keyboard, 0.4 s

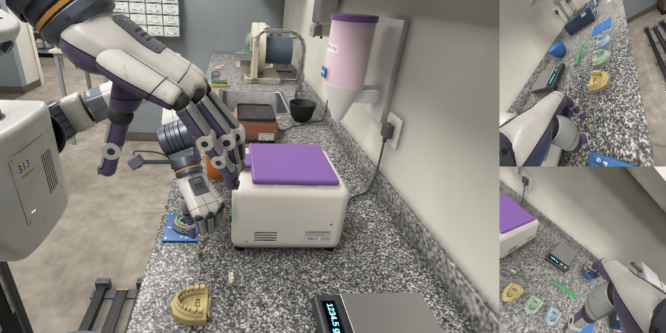R -71 154 293, 0 100 0, 100 0 6, 96, tips 15 -12 123, 21 106 124, 4 106 125, -13 107 122, -28 104 102. L -91 478 577, 0 100 -1, -60 0 80, 13, tips 15 -27 124, 15 -66 126, 7 -43 74, -10 -40 66, -22 -39 60. Camera 529, 2 46 89, 100 -5 0

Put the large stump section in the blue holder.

L> d2 e2 x1
